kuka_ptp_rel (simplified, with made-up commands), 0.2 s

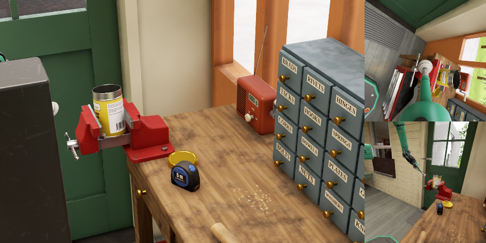R joints 8 44 21 99 60 -30 78, 562 -188 1013, 42 -50 -76, 35 -68 65, 40. Torso joints 923. Camera -845 -48 1706, 83 -30 -47, -35 -94 -2

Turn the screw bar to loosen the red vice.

PTP_REL {A1 -2.49, A2 11.86, A3 -6.86, A4 -10.38, A5 16.02, A6 -3.42, A7 -16.13}
